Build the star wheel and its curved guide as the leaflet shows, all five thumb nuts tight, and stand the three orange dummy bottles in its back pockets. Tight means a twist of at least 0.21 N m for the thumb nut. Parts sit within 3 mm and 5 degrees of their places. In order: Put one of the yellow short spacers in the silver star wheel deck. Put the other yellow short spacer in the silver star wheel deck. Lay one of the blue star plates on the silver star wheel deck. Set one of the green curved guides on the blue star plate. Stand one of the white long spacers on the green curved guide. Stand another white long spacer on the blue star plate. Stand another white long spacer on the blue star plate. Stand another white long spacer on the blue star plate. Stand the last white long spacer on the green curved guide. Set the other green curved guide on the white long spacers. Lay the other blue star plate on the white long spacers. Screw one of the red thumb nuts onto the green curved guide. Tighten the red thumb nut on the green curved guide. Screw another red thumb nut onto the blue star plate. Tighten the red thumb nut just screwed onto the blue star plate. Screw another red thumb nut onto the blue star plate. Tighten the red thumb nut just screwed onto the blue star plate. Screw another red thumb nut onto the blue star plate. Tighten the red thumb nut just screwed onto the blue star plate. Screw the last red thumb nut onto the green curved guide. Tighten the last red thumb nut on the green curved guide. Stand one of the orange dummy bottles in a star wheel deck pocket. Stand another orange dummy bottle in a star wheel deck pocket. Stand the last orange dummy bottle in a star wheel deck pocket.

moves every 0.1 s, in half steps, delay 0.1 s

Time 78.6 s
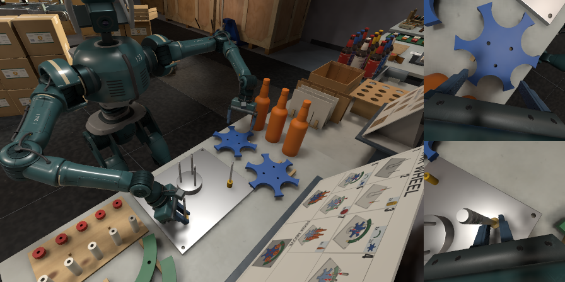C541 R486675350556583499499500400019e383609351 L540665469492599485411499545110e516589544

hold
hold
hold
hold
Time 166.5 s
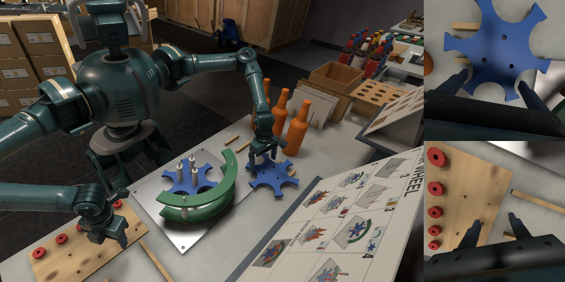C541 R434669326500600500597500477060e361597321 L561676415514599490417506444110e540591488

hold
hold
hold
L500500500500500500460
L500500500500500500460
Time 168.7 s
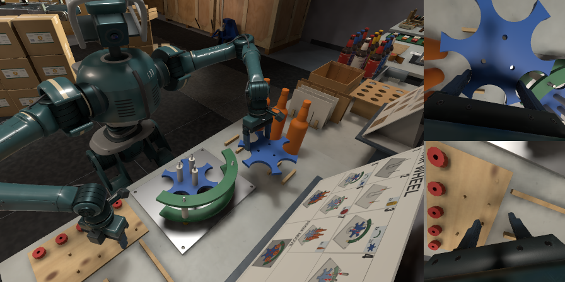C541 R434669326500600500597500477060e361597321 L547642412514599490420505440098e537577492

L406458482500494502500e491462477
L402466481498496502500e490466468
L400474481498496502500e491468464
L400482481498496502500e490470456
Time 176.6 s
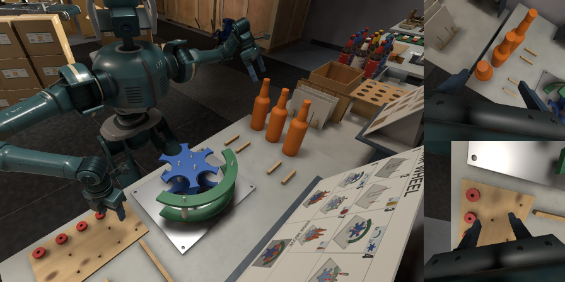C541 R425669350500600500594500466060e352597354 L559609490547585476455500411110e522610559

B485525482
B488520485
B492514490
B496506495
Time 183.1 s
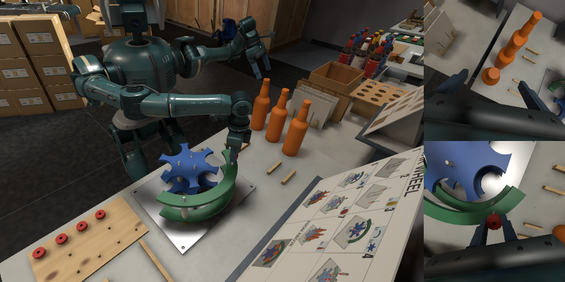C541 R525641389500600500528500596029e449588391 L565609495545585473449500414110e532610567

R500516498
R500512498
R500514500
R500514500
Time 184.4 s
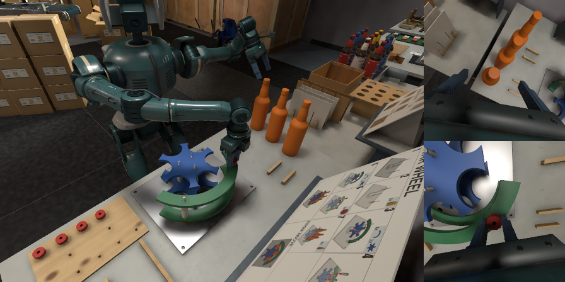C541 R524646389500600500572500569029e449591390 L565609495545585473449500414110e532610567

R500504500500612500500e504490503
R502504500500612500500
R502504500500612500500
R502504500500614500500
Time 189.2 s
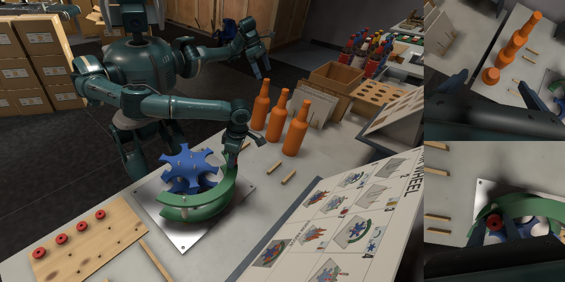C541 R524647389500600500474500404038e449588391 L565609495545585473449500414110e532610567

R500500500500394502500
R500500500500396502500
R500500500502396500500
R500500500502394500500
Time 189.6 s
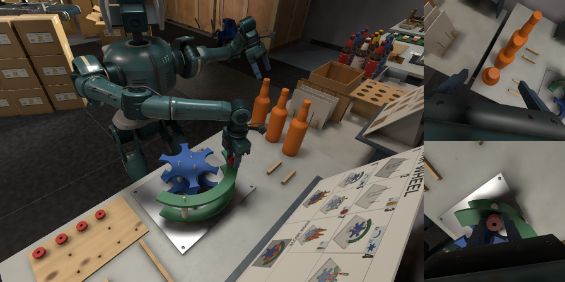C541 R524647389500600499541499409038e450589391 L565609495545585473449500414110e532610567

R500500498500394500500
R500500500500394500500
R500500500500394500500
R500500500500394500500
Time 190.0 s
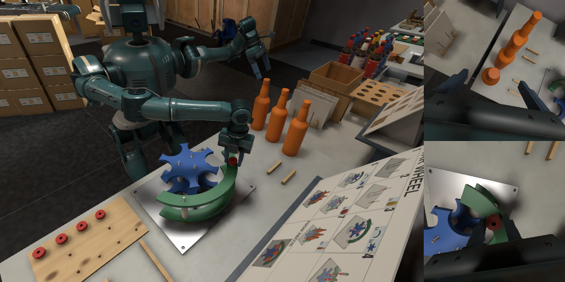C541 R524647389500600500593500464038e449591391 L565609495545585473449500414110e532610567

R500500500500396500500
R500500500500396500500
R500500500500394500500
R500502500500402500500
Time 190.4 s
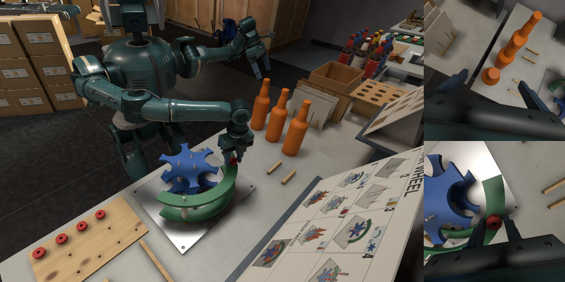C541 R524647389500600499587500549038e449591390 L565609495545585473449500414110e532610567

R500502500500438502500
R500500500500476502500
hold
hold
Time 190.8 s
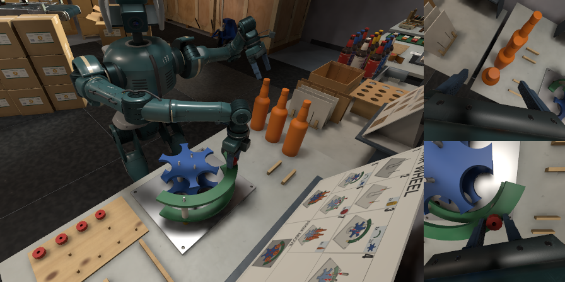C541 R524647389500600499554501584038e450592391 L565609495545585473449500414110e532610567

R500500500500502500462
hold
hold
hold
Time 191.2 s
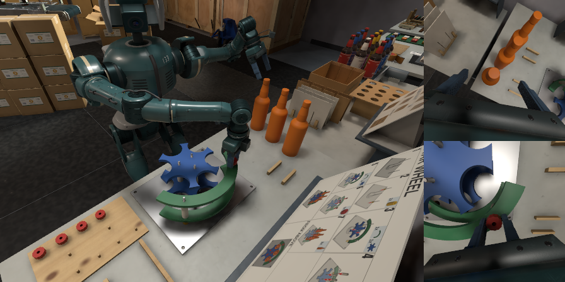C541 R524647389500600499555501584029e450592391 L565609495545585473449500414110e532610567

R500500500500508500500
R500500500500544500500
R500500500500582500500e502490502
R500500500500600500500
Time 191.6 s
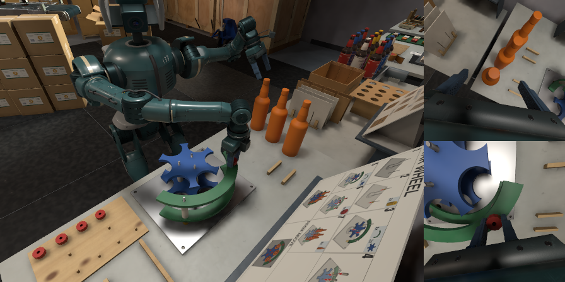C541 R524647389500600500566501576029e450592391 L565609495545585473449500414110e532610567

R500500500500604498500
R502500500500606500500
R502500500500606500500
R502500500498606498500
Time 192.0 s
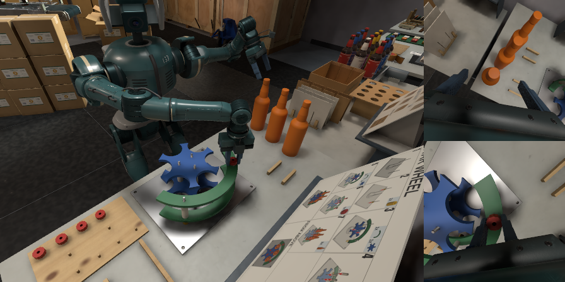C541 R524647389499600500600501509029e450590391 L565609495545585473449500414110e532610567

R502500500498606500500
R502500500498606500500
R502500500498606500500
R502500500498606500500
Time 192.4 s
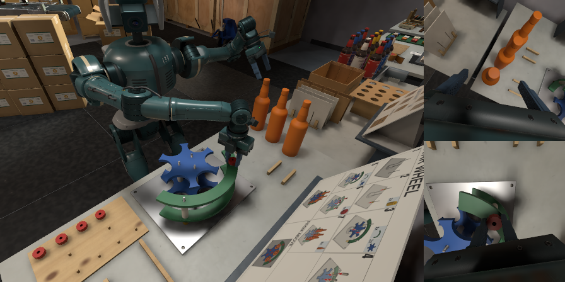C541 R524647389500600500577500436029e449590391 L565609495545585473449500414110e532610567

R502500500498606500500
R502500500498606500500
R502500500498606500500
R502500500498604500500
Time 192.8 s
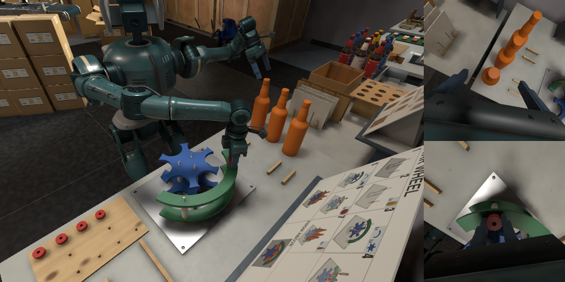C541 R524647389500600500509500400029e449589391 L565609495545585473449500414110e532610567

R502500498498604500500
R502500498498606500500
R502500498498606502500
R502500498498606502500
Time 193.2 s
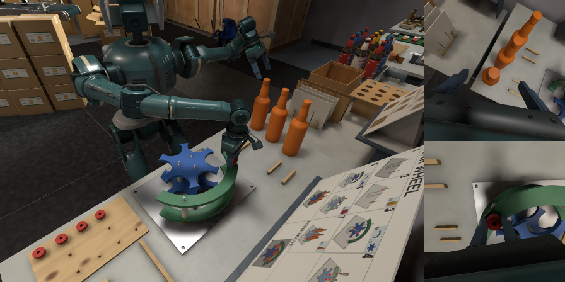C541 R524647389500600500436501423029e449588391 L565609495545585473449500414110e532610567

R502500498498606500500e503490504
R502500498498606500500
R502500498498606502500
R500500498498604502500
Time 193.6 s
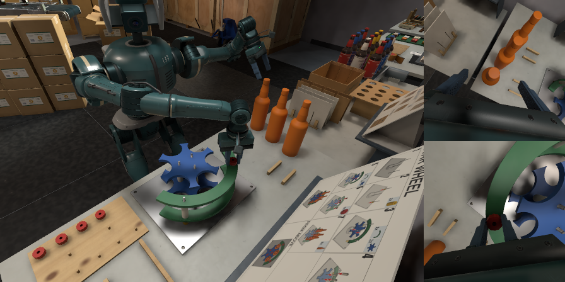C541 R524647389500600500402500482029e449586392 L565609495545585473449500414110e532610567

R500500498498606502500
R500500498498606502500
R500500498500606500500
R500500498500604500500
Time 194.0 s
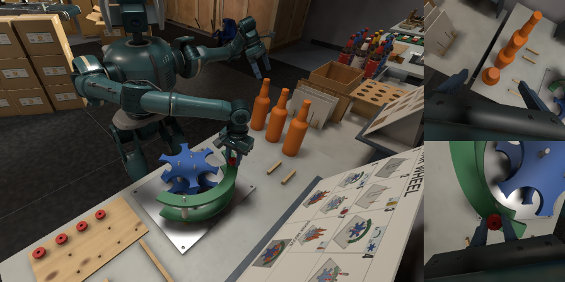C541 R524647389500600500424500565029e450585392 L565609495545585473449500414110e532610567

R500500498500598502500e503490508
R500500500500562502500
R500500500500524502500
hold
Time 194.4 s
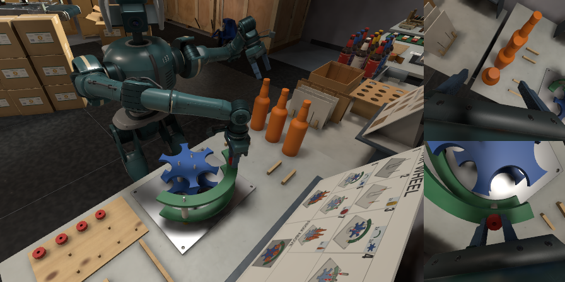C541 R525647389500600500476500597029e450583393 L565609495545585473449500414110e532610567

hold
R500500500500500500510
R500500500500500500509
hold
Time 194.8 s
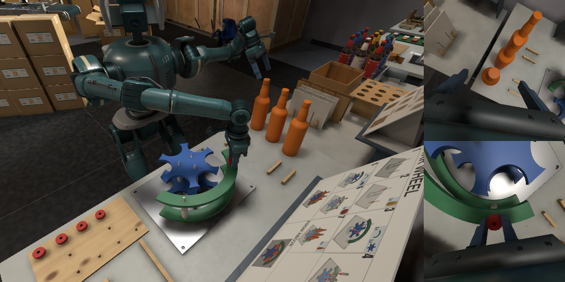C541 R525647389500600500481500598029e450583393 L565609495545585473449500414110e532610567

hold
R500502500500492502500
R500500500500456500500
R500500500500416500500
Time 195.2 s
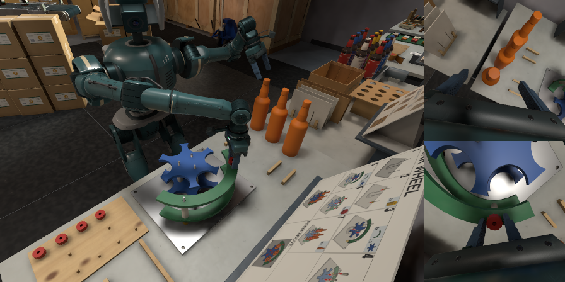C541 R525647389500600500478500598038e450584393 L565609495545585473449500414110e532610567

R498500498500398500500
R500500500500396500500
R500500500500396500500
R500500500500394500500
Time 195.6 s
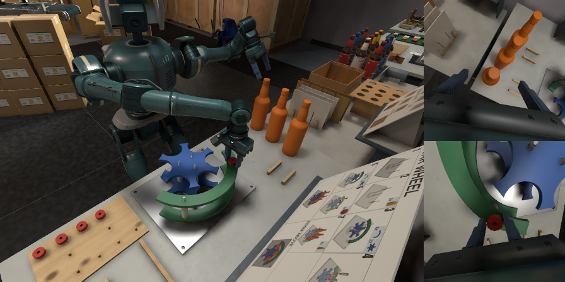C541 R524647389500600500422500562038e450585392 L565609495545585473449500414110e532610567

R500500500500394500500
R500500500500394500500
R500500500500394500500
R500500500500394500500
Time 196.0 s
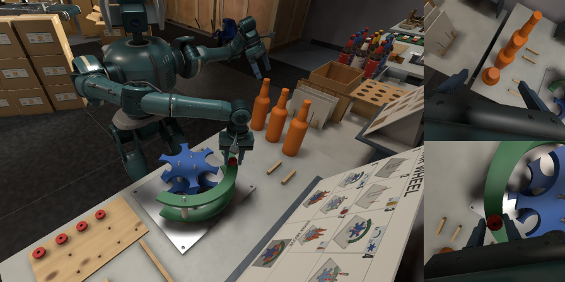C541 R524647389500600500401500488038e450587392 L565609495545585473449500414110e532610567

R500500500500394500500
R500500500500396500500
R500500500500396500500
R500500500502394500500
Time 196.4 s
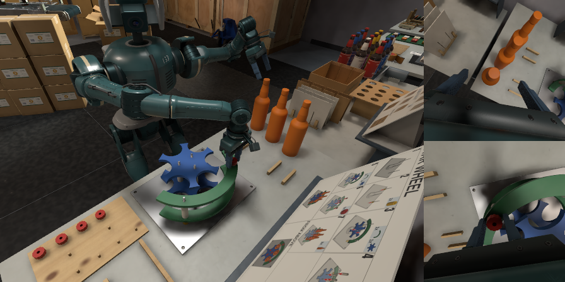C541 R524647389500600499438500421038e449588391 L565609495545585473449500414110e532610567

R500500500500394500500
R500500500500396500500
R500500500500396500500
R500500500500394500500
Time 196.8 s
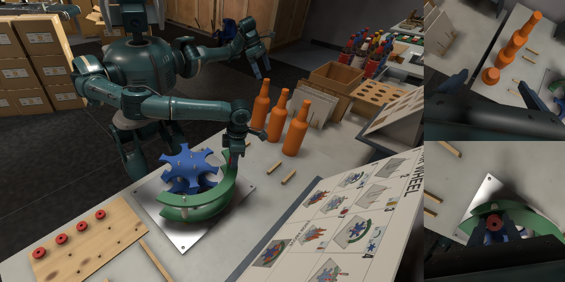C541 R524647389500600500512500401038e449589391 L565609495545585473449500414110e532610567

R500500500500394500500
R500500500500394500500
R500500500500394500500
R500500500500394500500
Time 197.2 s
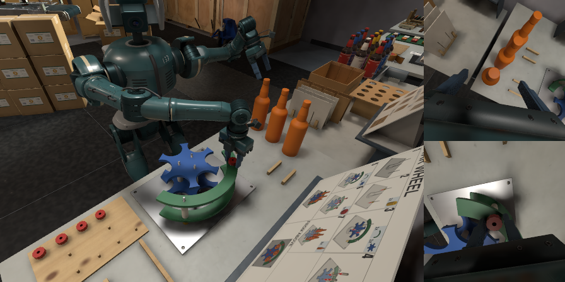C541 R524647389500600500572500431038e449590391 L565609495545585473449500414110e532610567

R500500500500396500500
R500500500500396502500
R500500500500394502500
R502500500502394500500
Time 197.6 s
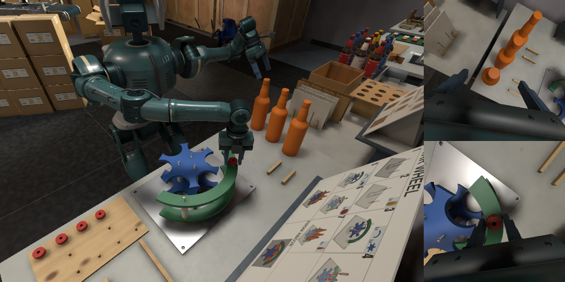C541 R524647389500600499599500512038e449591390 L565609495545585473449500414110e532610567

R500500500502394500500
R500502500500402500500
R500500500500438500500
R500500500500478500500
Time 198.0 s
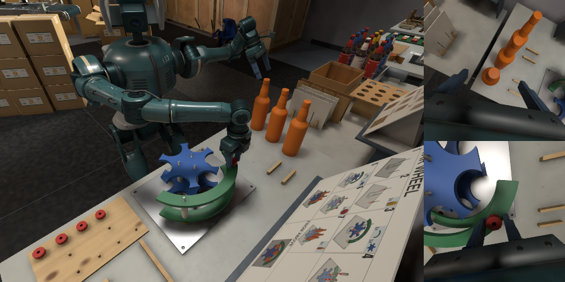C541 R524647389500600500569500572038e449592391 L565609495545585473449500414110e532610567

hold
hold
R500500500500500500462
hold
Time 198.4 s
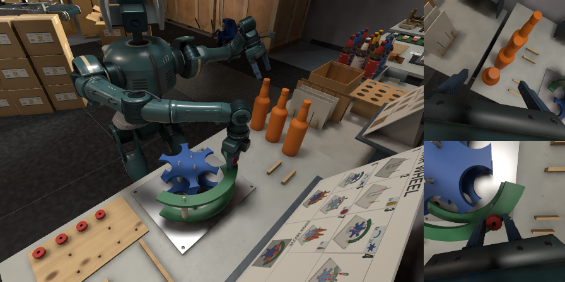C541 R524647389500600500555500583038e449592391 L565609495545585473449500414110e532610567

hold
hold
R500500500500508500500
R500500500500544500500
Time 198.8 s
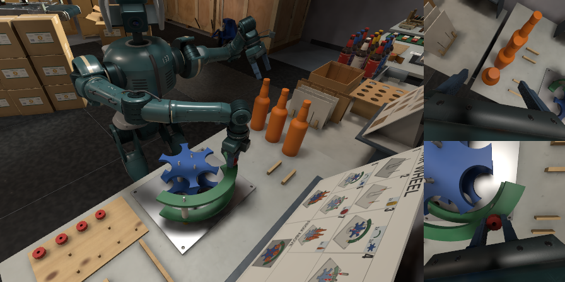C541 R524647389500600500555500583029e449592390 L565609495545585473449500414110e532610567

R500500500500582500500
R500500500500602500500e504488503
R500500500498606500500
R502500500498606500500
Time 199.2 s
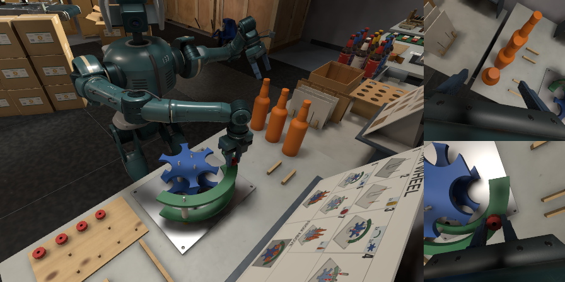C541 R524647389500600500584500555029e449591391 L565609495545585473449500414110e532610567

R502500500500604500500
R502500500500604500500
R502500500498606500500
R502500500498606500500
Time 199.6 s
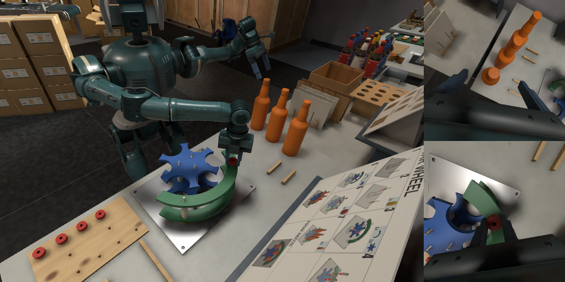C541 R524647389500600500595500470029e449590391 L565609495545585473449500414110e532610567

R502500500500606500500
R502500500500606500500
R502500500498604500500
R502500500500604500500
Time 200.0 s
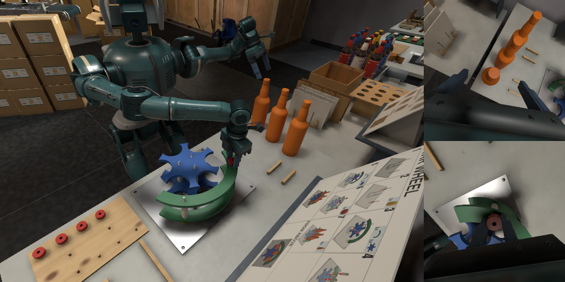C541 R524647389500600500554500416029e449589391 L565609495545585473449500414110e532610567

R502500500500606500500
R502500500500606500500
R502500500500606500500
R502500500500606500500
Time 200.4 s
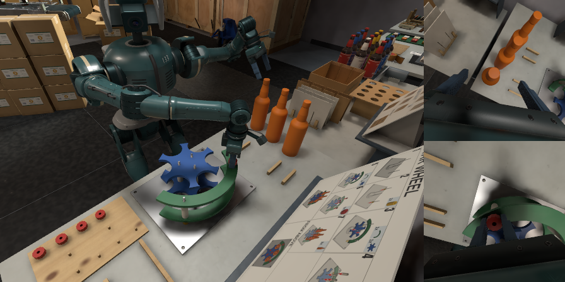C541 R524647389500600500479500402029e449588391 L565609495545585473449500414110e532610567

R502500498500606500500
R502500498500606502500
R502500498500604502500
R502500498498604500500
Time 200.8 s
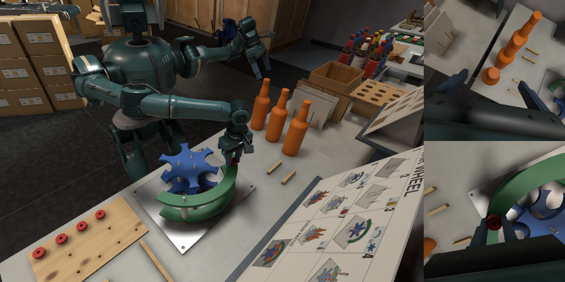C541 R524647389500600500411500454029e449588391 L565609495545585473449500414110e532610567

R502500498498606500500
R500500498498606500500
R500500498498606502500e503488508
R500500498500606502500
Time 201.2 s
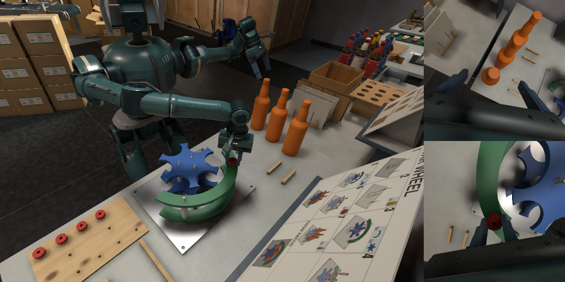C541 R524647389500600500405500530029e449586392 L565609495545585473449500414110e532610567

R500500498500606500500
R500500498500606502500
R500500500500598502500
R500500500500562500500
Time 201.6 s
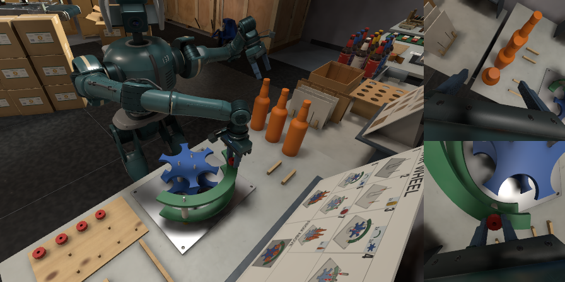C541 R524647389500600500454500589029e450584393 L565609495545585473449500414110e532610567

hold
hold
hold
R500500500500500500510
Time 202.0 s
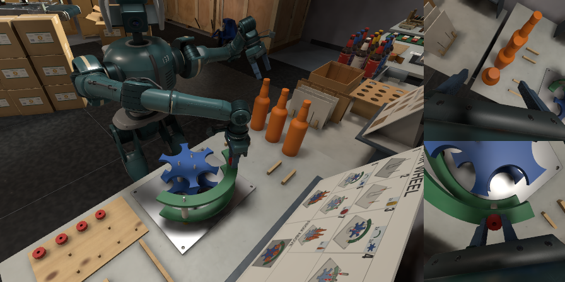C541 R524647389500600500479500598029e450584393 L565609495545585473449500414110e532610567

R500500500500500500509
hold
hold
R500500500500476500500
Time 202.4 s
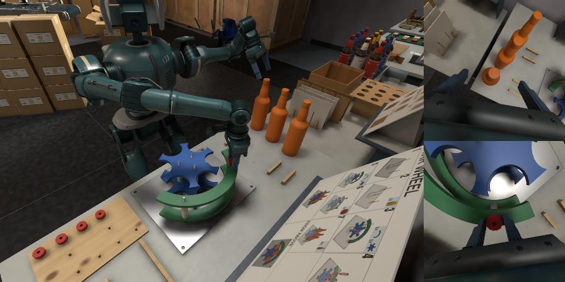C541 R524647389500600500480500598038e450584393 L565609495545585473449500414110e532610567

R500500500500434500500
R500500500500406500500
R500500500500396500500
R500500500500394500500
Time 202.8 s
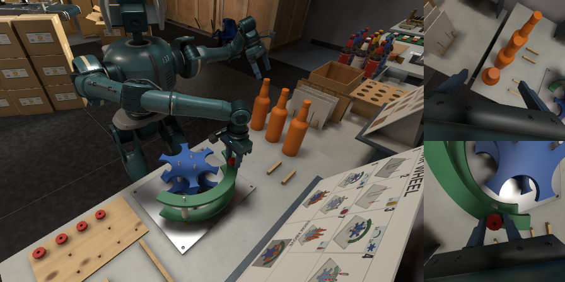C541 R525647389500600500435500576038e450585393 L565609495545585473449500414110e532610567

R500500500500394500500
R500500500500396500500
R500500500500396500500
R500500500500394500500
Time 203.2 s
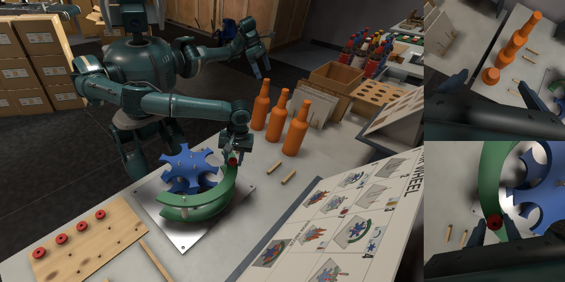C541 R524647389500600500401500517038e450586392 L565609495545585473449500414110e532610567

R500500500500394500500
R500500500500394500500
R500500500500396500500
R500500498500396500500
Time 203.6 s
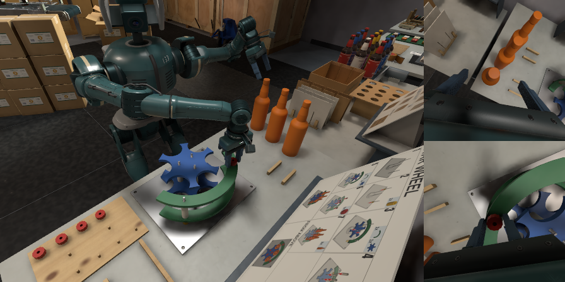C541 R524647389500600500425500434038e450588392 L565609495545585473449500414110e532610567

R500500500500394500500
R500500500500394500500
R500500500500394500500
R500500500502394500500
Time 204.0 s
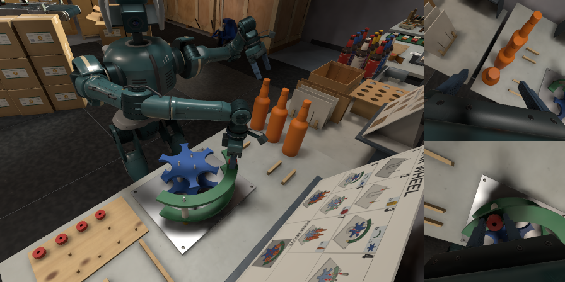C541 R524647389500600499483499401038e449589391 L565609495545585473449500414110e532610567

R500502500500396500500
R500500500500396500500
R500500500500394500500
R500500500500394500500
